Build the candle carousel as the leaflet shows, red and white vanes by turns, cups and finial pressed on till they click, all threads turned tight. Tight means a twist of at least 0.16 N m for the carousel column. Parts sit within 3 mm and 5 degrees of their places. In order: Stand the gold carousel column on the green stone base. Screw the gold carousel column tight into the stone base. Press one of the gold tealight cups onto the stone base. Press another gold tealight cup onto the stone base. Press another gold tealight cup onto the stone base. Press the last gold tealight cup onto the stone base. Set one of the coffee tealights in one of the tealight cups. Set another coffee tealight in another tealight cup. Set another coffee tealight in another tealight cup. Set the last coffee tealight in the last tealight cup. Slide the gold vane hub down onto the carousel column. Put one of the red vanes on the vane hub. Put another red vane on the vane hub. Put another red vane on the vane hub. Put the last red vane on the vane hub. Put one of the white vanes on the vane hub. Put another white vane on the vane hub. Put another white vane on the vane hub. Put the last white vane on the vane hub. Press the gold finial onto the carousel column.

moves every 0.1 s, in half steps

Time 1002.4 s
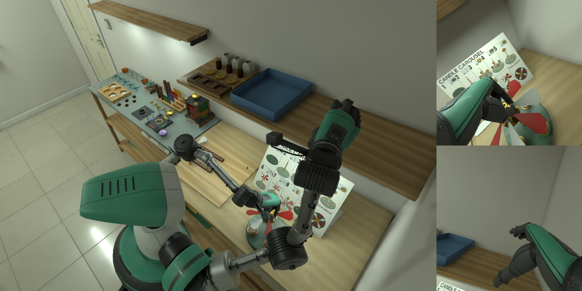C544 R556603371518563575558431544096t515488623i521606624m504606625r487607622l472604602e531673326 L535731383511599488411504455000t516462624i517447625m506456566r490459559l478460554e451683443

L486502499500576500500
L486504502498578501500
L486504505498578501500
L487504506500576500500
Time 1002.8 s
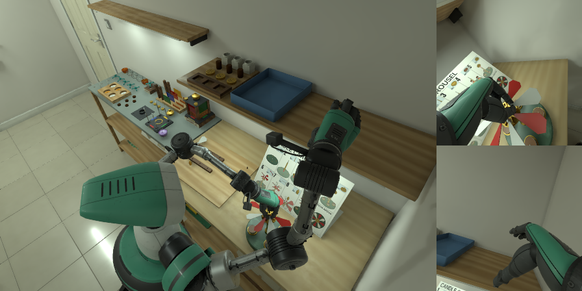C544 R556603371518563575558431544096t515488623i521606624m504606625r487607622l472604602e531673326 L532731382502599484401504510000t516462624i517447625m506456566r490459559l478460554e446691453

L488504508500576500500
L489504509498576501500e504546505
L491504511498576501500e510542494
L491504511500576500500
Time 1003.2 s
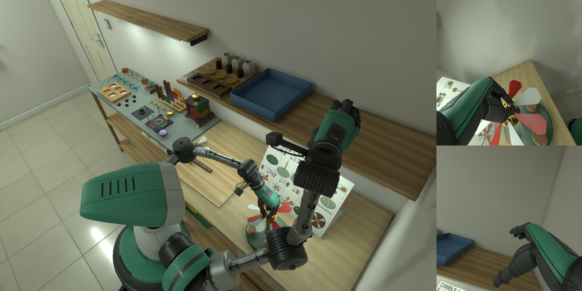C544 R556603371518563575558431544096t515488623i521606624m504606625r487607622l472604602e531673326 L529731384493599485420504560000t516461624i516447625m506456566r490459559l478460554e446700454

L492504512500576500500
L493504514498576501500
L496504514498576501500e543504446
L498504513498574501500t499494498e542480439
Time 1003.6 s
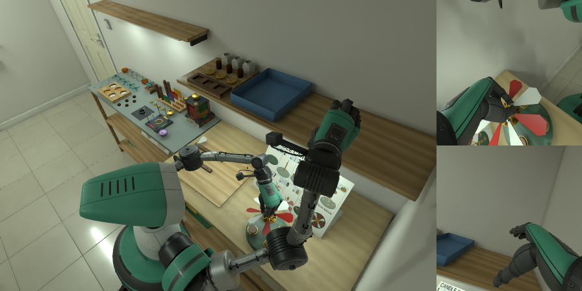C544 R556603371518563575558431544096t515488623i521606624m504606625r487607622l472604602e531673326 L527731386486599490464504593000t516461624i516447625m506456566r490459559l478460554e453705446

L498504513500564500500e536468441
L498504510500550500500e527466446
L501504507500536500500e518476454
L502504506502522499500
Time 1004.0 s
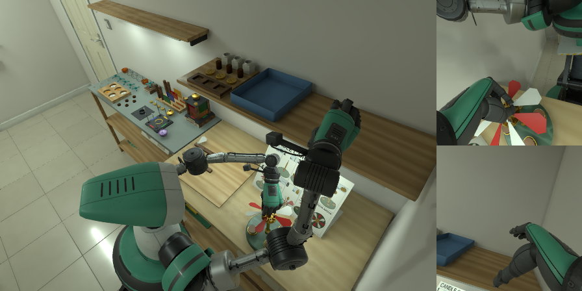C544 R556602371518563575558431544096t515488623i521606624m504606625r487607622l472604602e531673326 L527731388484599495501505600000t516461624i516446626m506456566r490459559l478460554e459698435

L501504504502508499500
L500504503500496497500e492492515
L498504501500490497500e486488526
L497504500500490497500
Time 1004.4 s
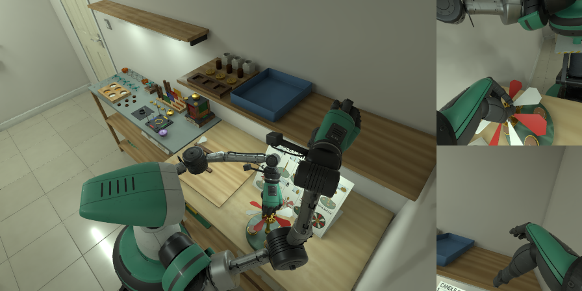C544 R556603371518563575558431544096t515488623i521606624m504606625r487607622l472604602e531673326 L527732389486599495501505600000t515461624i516446626m506456566r490459559l478460554e459696436

hold
hold
hold
hold
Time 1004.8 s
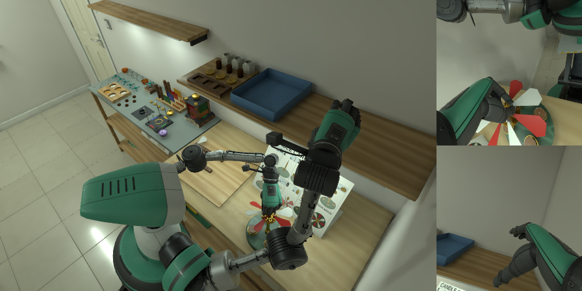C544 R556603371518563575558431544096t515488623i521606624m504606625r487607622l472604602e531673326 L527732388486599495499505600000t515461624i516446626m506456566r490459559l478460554e458696437

L498504501
hold
hold
hold
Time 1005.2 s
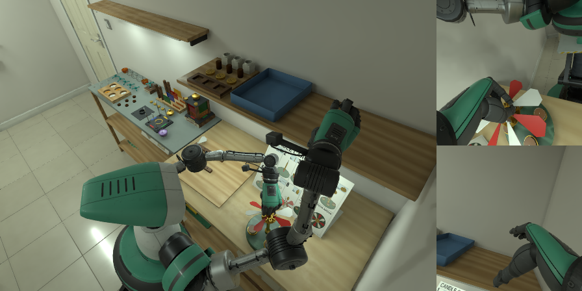C544 R556603371518563575558431544096t515488623i521606624m504606625r487607622l472604602e531673326 L527732388486599495499505600000t515461624i516446626m506456566r490459559l478460554e458696438

L499504496512490495500
L496506493523482490500
L496504495517486493500
hold
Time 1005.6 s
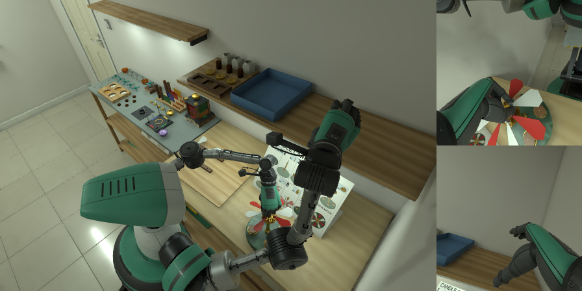C544 R556603371518563575558431544096t515488623i521606624m504606625r487607622l472604602e531673326 L526732388491599504490495599000t514461624i516446626m506456566r490459559l478460554e456693440

L501502502502498499500
hold
hold
L498502501t501496499i501504499
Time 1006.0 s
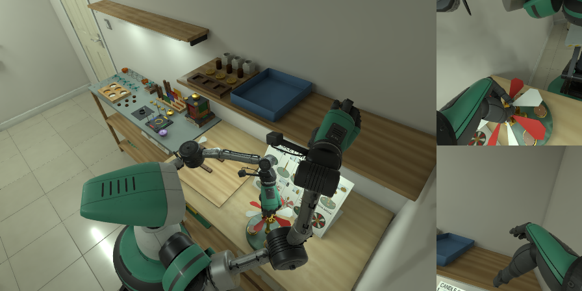C544 R557603371518563575558432544096t515488623i521606624m504606625r487607622l472604602e531673326 L527732388491600505489494599000t514461624i516446626m506456566r490459559l478460554e455693441

L497502500t500499500i500501500
Lt500501500i500499500e500496500
L498502501t500501500
L496498501t500502500i500498500
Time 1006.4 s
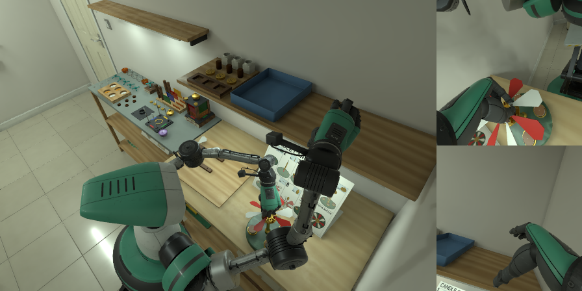C544 R556603371518563575558431544096t515488623i521606624m504606625r487607622l472604602e531673326 L526732388491599505489494599000t514462624i516445626m506456566r490459559l478460554e455692441

Lt500503500i499498500
L494492500i499497500
L494486500i499497500m500500502r500500502l500500502
L496480501500498500500t501501500m500501505l500500503
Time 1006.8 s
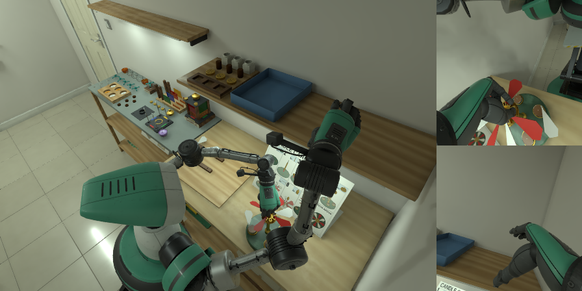C544 R557603371518563575558432544096t515488623i521606624m504606625r487607622l472604602e531673326 L525731388491600505489494599001t514465624i516442626m506456566r490459559l478460554e454692442

L497478505500492500500m500501505
L489482523499476498500m500500505r500500502
L479486545499458496500m500500502l500500502e442480567
L466492573499446496500m500500502r500500502e417474584
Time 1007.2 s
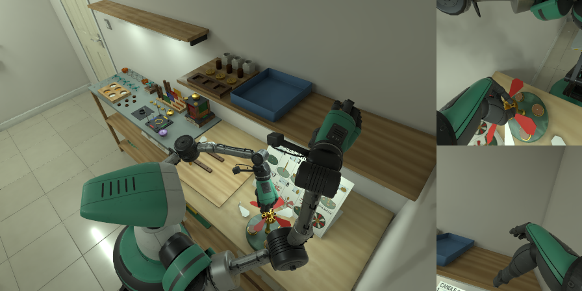C544 R557603371518563575558432544096t515488623i521606624m504606625r487607622l472604602e531673326 L523727392492600503472495596002t515465624i516441626m507457572r490459562l478460557e448689449

L456498589499440496500m500500502r500500502
L451504596500438494500r500500502
L451508596502436496500r500500502l501501501e387482562
L450510595502436496500e388478548
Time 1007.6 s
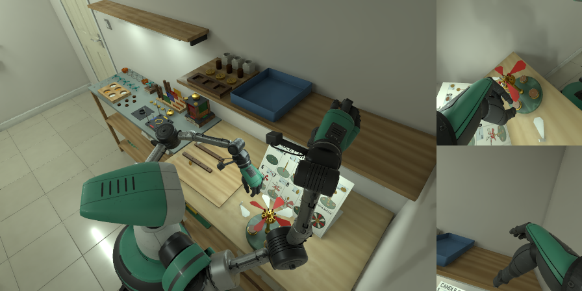C544 R556603371518563575558432544096t515488623i521606624m504606625r487607622l472604602e531673326 L514728412495600500432496574002t515465624i516441626m507457574r490459564l478460558e425685466

L452510593502436496500r500501501e390480536
L450512592503436497500r500501501e401484523
L450514589503438497500e407490515
L452512588505438496500e413488507
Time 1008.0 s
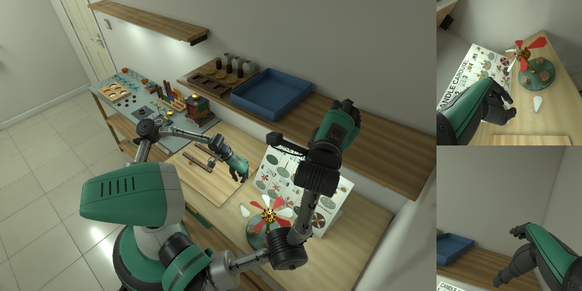C544 R556603371518563575558431544096t515488623i521606624m504606625r487607622l472604602e531673326 L503731432498600500406498535002t515465624i516441626m507457574r490460566l479461559e403682472

L452514585504436499500e428494502
L454514583506436500500
L455516582506436500500
L455516582506436500500
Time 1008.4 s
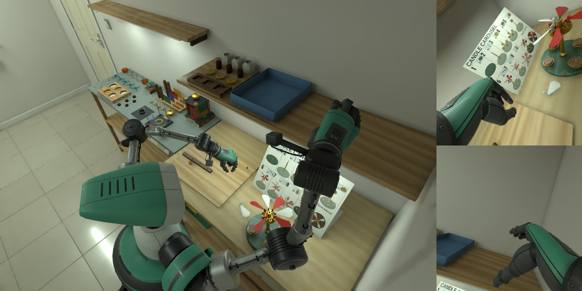C544 R556603371518563575558431544096t515488623i521606624m504606625r487607622l472604602e531673326 L493734450499600503401499488002t515465624i516441626m507457574r490460566l479461559e388682472

L455516582506436500500
L454518581507436502500e473504497
L455520579505436503500e483498496
L457518581505434503500
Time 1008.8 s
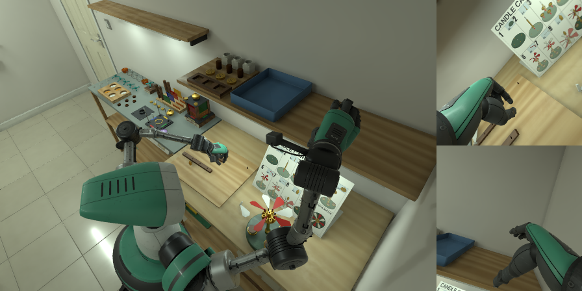C544 R556603371518563575558431544096t515488623i521606624m504606625r487607622l472604602e531673326 L484738468497600505417500445002t515465624i516441626m507457574r490460566l479461559e381683472

L455518582505434503500
L454520583507436505500
L453522586505436506500
L453522586505434506500e515498502
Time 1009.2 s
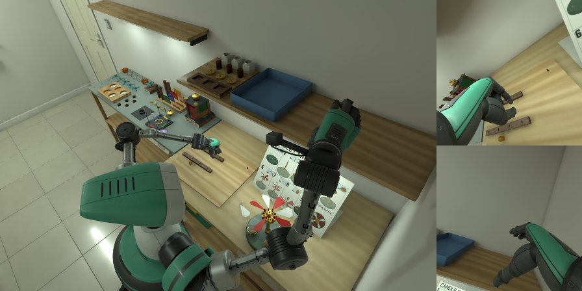C544 R556603371518563575558431544096t515488623i521606624m504606625r487607622l472604602e531673326 L474742485493600506451502413002t515465624i516441626m507457574r490460566l479461559e380685472

L455524588504434507500e521494503
L455524591504436507500e527496503
L453526592504436507500
L451526596501436507500
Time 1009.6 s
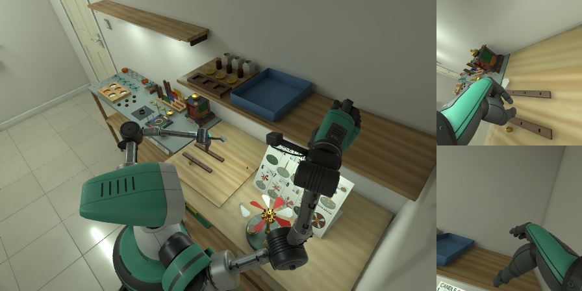C544 R557603371518563575558432544096t515488623i521606624m504606625r487607622l472604602e531673326 L464747505487599503497503400002t515465624i516441626m507457574r490460566l479461559e384685473

L451526599501436507500
L453530600501436507500e551510506
L453532600501436507500e563512505
L456532598501438507500
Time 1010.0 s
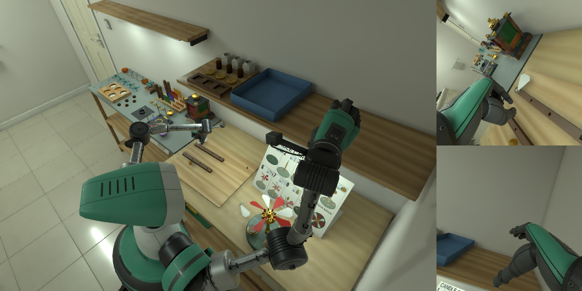C544 R556603371518563575558431544096t515488623i521606624m504606625r487607622l472604602e531673326 L453754526483598496543504410002t515465624i516441626m507457574r490460566l479461559e394688474

L459536589500440506500
L472534568498450504500
L483530541498464504500
L495526518500480503500
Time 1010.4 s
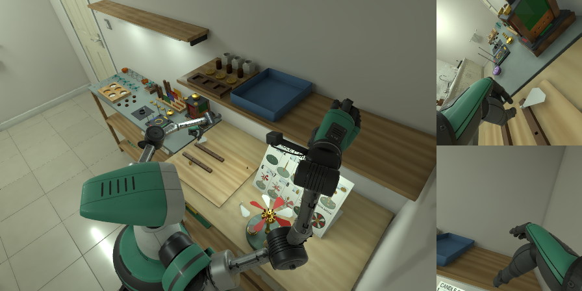C544 R557603371518564575558432544096t515488623i521606624m504606625r487607622l472604602e531673326 L446761541482598488572505431002t515465624i516441626m507457574r490460566l479461559e409696474

L500522503
L500514497
hold
hold
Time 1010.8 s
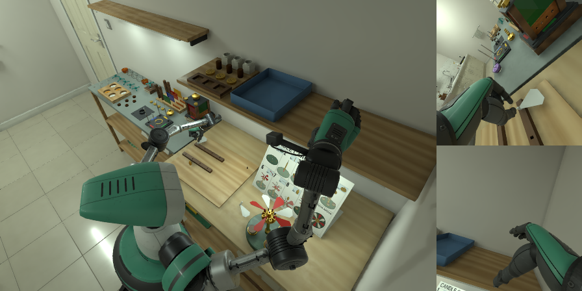C544 R556603371518563575558431544096t515488623i521606624m504606625r487607622l472604602e531673326 L446764541482598488574505433002t515465624i516441626m507457574r490460566l479461559e411698474

hold
hold
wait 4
L500512500
L501526502
